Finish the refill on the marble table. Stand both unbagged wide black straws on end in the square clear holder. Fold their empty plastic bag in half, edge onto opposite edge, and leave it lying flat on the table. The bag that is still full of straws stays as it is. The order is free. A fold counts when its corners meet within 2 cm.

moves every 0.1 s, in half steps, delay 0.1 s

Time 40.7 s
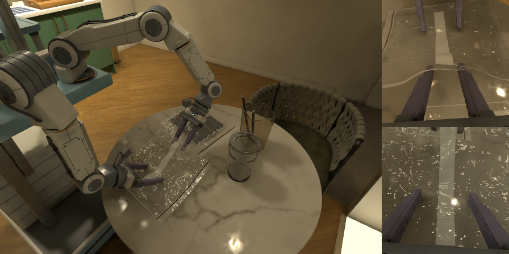C540 R462662379557561555569500428080e414551348 L483649400449571451430500572040e469548437

L488444462
L481448457500500500500
L475450453
L468458450
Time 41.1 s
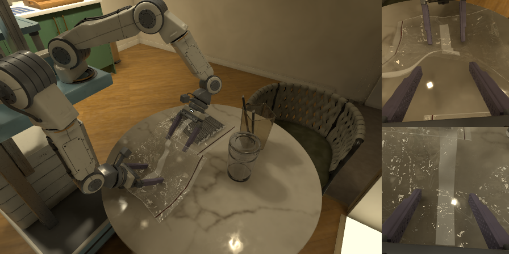C540 R462662379557561555569500428080e414551348 L480642394449571451430500572080e465541433

L462464449
L456472448
L452478450
L450484450
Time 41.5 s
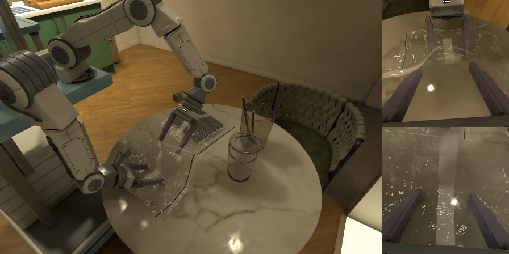C540 R462662379557561555569500428080e414551348 L474637386449571451430500571080e461535429

L445490451
L445498451
L443504453
L445510453
